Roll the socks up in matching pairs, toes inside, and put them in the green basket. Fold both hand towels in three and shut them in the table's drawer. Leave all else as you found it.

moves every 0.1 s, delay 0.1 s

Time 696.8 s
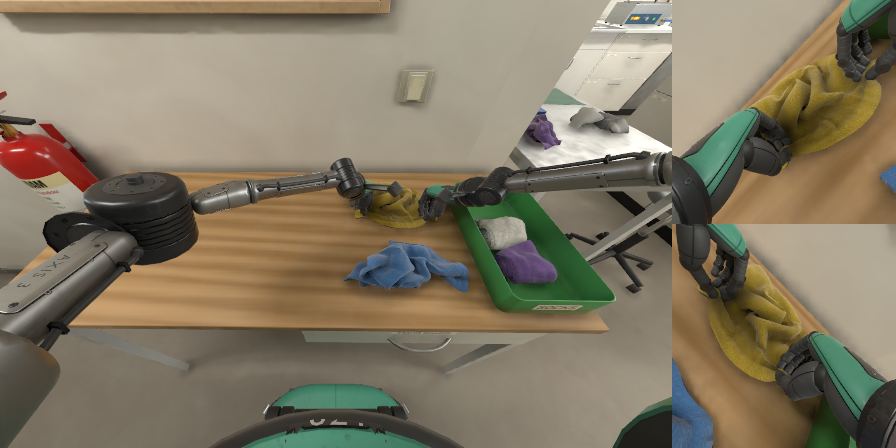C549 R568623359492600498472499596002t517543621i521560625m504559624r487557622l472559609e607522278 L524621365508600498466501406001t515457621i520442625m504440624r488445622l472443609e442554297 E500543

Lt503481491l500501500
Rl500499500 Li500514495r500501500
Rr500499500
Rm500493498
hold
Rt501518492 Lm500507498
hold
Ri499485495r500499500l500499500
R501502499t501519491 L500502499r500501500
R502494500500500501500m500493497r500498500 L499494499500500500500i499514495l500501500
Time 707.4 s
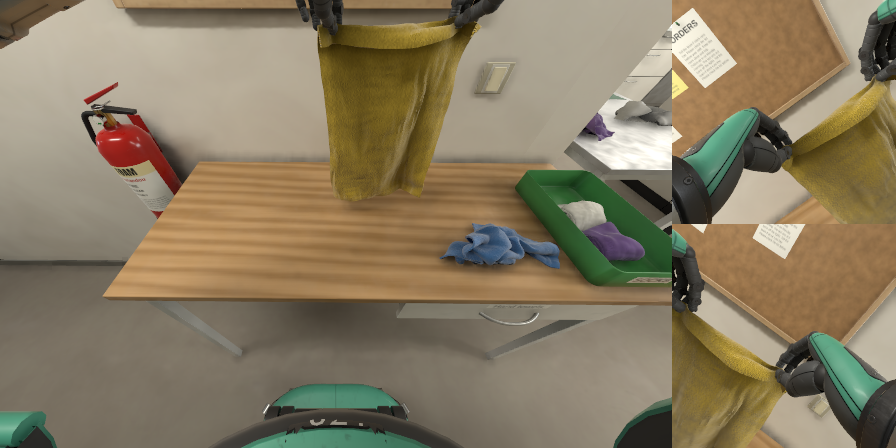C549 R551516364479581555483442580000t518545622i522560626m504559626r487552622l473555609e615498250 L500516364521581555483558421000t516455622i521441626m504443625r488450622l472448609e410518287 E500543

hold
hold
hold
hold
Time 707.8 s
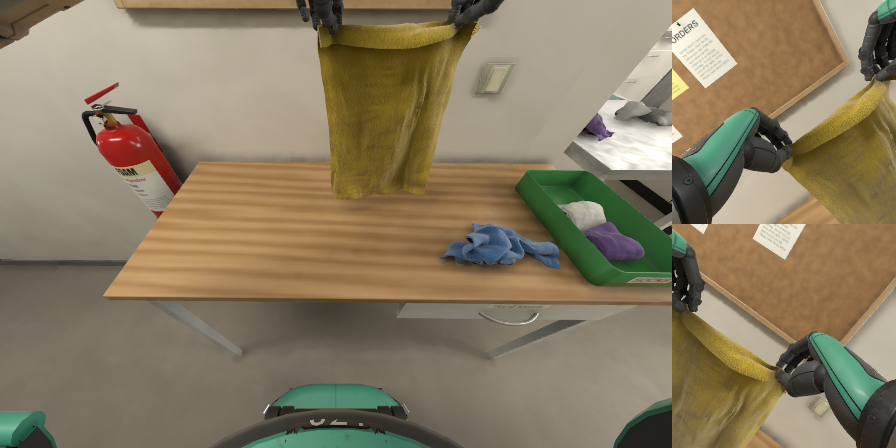C549 R551515364479581555483442579000t518545622i522560626m504559626r487552622l473555609e616498250 L500515365521581555483558421000t516455622i521441626m504443625r488450622l472448609e411518287 E500543

hold
hold
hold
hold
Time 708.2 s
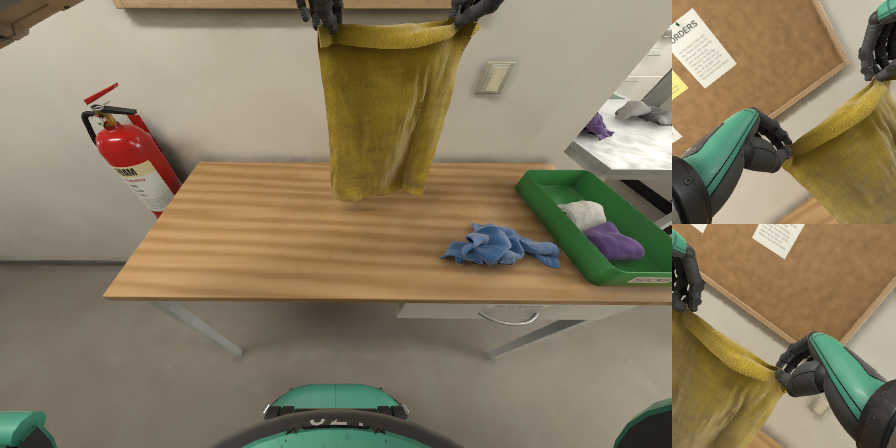C549 R551516364479581555483442580000t518545622i522560626m504559626r487552622l473555609e615498250 L500515364521581555483558421000t516455622i521441626m504443625r488450622l472448609e410518287 E500543

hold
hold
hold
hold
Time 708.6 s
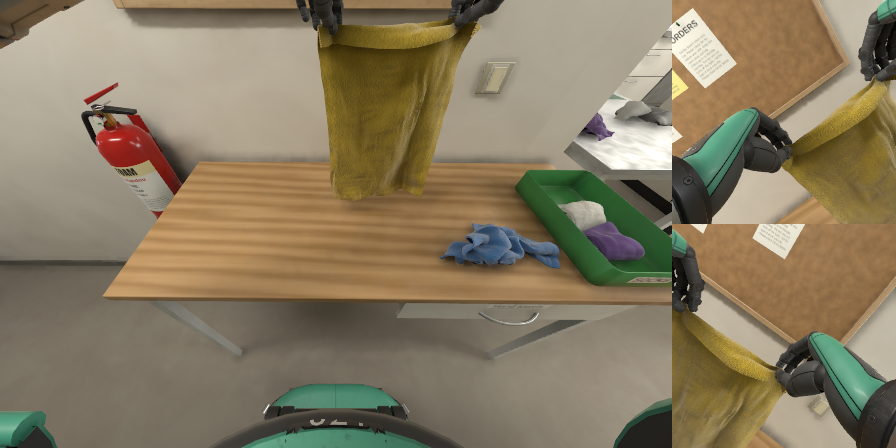C549 R551516364479581555483442580000t518545622i522560626m504559626r487552622l473555609e615498250 L500515364521581555483558421000t516455622i521441626m504443625r488450622l472448609e410518287 E500543

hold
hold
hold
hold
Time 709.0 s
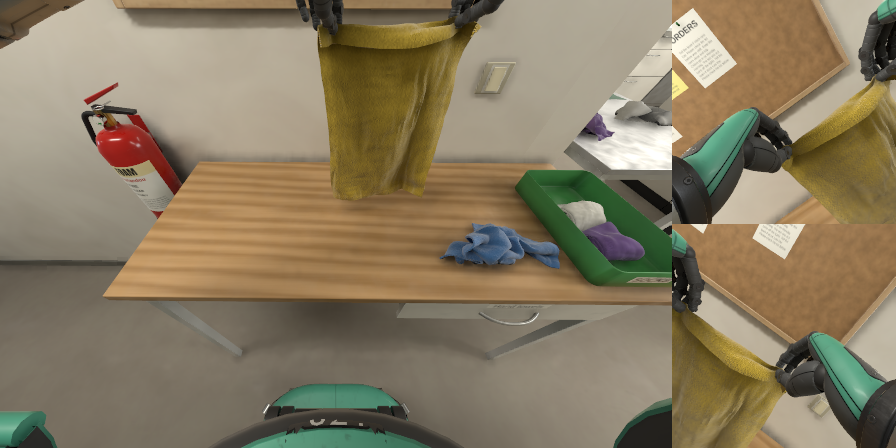C549 R551516364479581555483442580000t518545622i522560626m504559626r487552622l473555609e615498250 L500515364521581555483558421000t516455622i521441626m504443625r488450622l472448609e410518287 E500543

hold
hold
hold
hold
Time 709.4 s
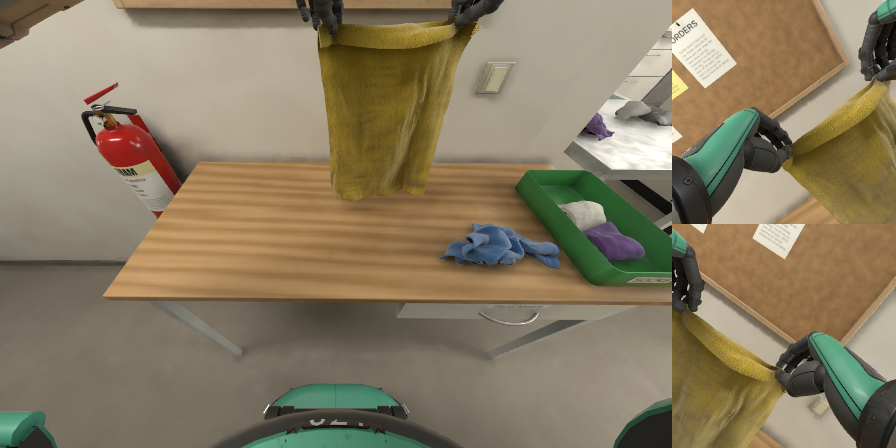C549 R551516364479581555483442580000t518545622i522560626m504559626r487552622l473555609e615498250 L500515364521581555483558421000t516455622i521441626m504443625r488450622l472448609e410518287 E500543

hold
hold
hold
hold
